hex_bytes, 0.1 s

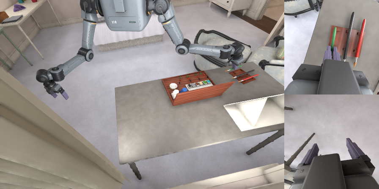R -682 721 649, 0 100 0, -97 0 23, 94. L 680 727 861, 39 91 14, 34 0 -94, 8. Base. Camera 789, -7 75 65, 100 9 0

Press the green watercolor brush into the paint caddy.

8008008008008008000007057B676C80980482AF10800800800
